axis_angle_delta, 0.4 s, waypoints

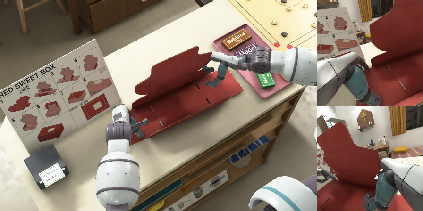R 744 -73 73, 4 75 -66, 99 5 11, 35, tips 23 21 139, 23 97 141, 9 54 93. L 739 258 21, -3 -38 -93, -100 9 0, 63, tips 25 0 153, 23 -113 155, 8 -54 91. Base. Camera -32 662 1627, 42 -29 -86, -55 -84 1

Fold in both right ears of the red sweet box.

right position: -2.4 0.5 -1.3; rotation: -0.06 -1.00 0.07 10.4; gripper: 3.4; thumb: 0.0 0.0 0.0; index: 0.0 -0.3 0.0; middle: 0.0 0.0 -0.1
left position: -0.2 -0.2 -2.3; rotation: 0.67 0.74 -0.01 0.5; gripper: 6.5; thumb: -0.4 0.0 0.0; index: -0.1 -0.2 0.0; middle: 0.0 0.0 0.0
base: 0.0 0.0 0.0
